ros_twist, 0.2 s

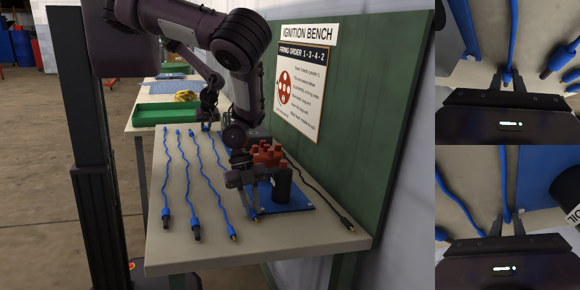R 363 -319 20, 15 -42 -89, 99 5 14, 22. L 333 420 16, -2 47 -88, -100 -5 -1, 22. Base. Camera 147 -982 487, 16 92 -37, 98 -17 0

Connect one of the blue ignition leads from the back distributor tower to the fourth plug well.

right_twist: {linear: {x: -0.001, y: 0.003, z: -0.002}, angular: {x: 0.00, y: 0.00, z: 0.00}}
right_gripper: {position: 0.000}
left_twist: {linear: {x: 0.000, y: 0.000, z: 0.000}, angular: {x: 0.00, y: 0.00, z: 0.00}}
left_gripper: {position: 0.000}
cmd_vel: {linear: {x: 0.000, y: 0.000}, angular: {z: 0.00}}
